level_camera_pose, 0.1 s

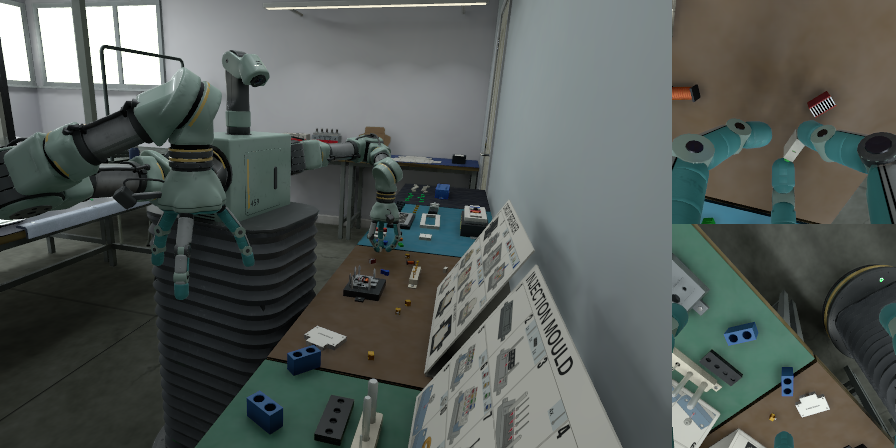R -201 243 615, 0 100 0, -6 0 100, 142, tips 0 -82 147, 71 41 147, -71 41 147. L 165 436 1332, 0 100 0, -83 0 -56, 25, tips 0 20 146, 16 -10 146, -19 -11 146. Base. Camera 485, 1 26 96, 100 -4 0
R450561404500600500494500600142t500500500i500500500m500500500 L541609583500600500417500444025t500500500i500500500m500500500 B500500500

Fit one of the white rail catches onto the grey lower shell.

L537604573500600500459500409023t500499500m501501500
